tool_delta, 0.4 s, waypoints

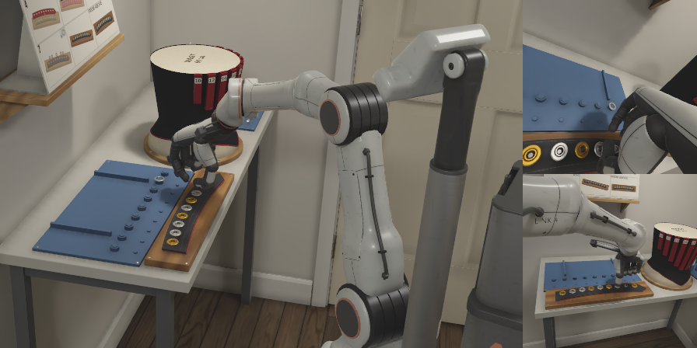R -112 922 1761, 0 100 0, -73 0 68, 7, tips 25 45 152, 26 86 154, 9 62 101, -14 58 90, -31 56 81. Base. Camera 955, 3 45 89, 100 -6 0

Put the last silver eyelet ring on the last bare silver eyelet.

R507603506500500500504t500498502i499504502m500500504r500500504l501500503 B500500500
